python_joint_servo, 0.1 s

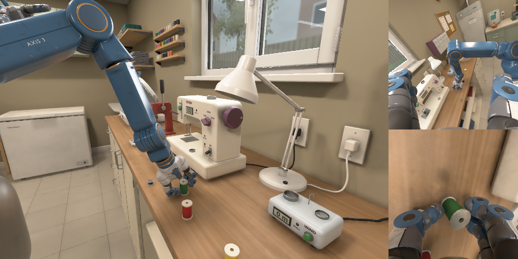R joints 2 54 -46 113 143 22 -126, 441 -455 36, 40 -27 -88, 68 -56 48, 27, tips 0 -25 116, 15 24 117, -15 24 117. L joints 26 19 35 86 49 91 -30, 410 60 583, -27 -95 -16, -87 31 -38, 115, tips 0 72 116, 15 -71 117, -15 -71 117. Torso joints 302. Camera -104 -659 388, 93 27 -26, 28 -96 -1
right.servo_j([0.042, 0.947, -0.799, 1.974, 2.489, 0.387, -2.193])
right.gripper.move(0.027)
right.move_thumb(0.000, -0.025, 0.116)
right.move_index(0.015, 0.024, 0.117)
right.move_middle(-0.015, 0.024, 0.117)
left.servo_j([0.451, 0.338, 0.612, 1.494, 0.863, 1.595, -0.526])
left.gripper.move(0.115)
left.move_thumb(0.000, 0.072, 0.116)
left.move_index(0.015, -0.071, 0.117)
left.move_middle(-0.015, -0.071, 0.117)
torso.move(0.302)

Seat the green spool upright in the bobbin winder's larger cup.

right.servo_j([0.042, 0.947, -0.799, 1.973, 2.489, 0.386, -2.193])
right.gripper.move(0.025)
right.move_thumb(0.000, -0.024, 0.115)
right.move_index(0.015, 0.023, 0.116)
right.move_middle(-0.015, 0.023, 0.116)
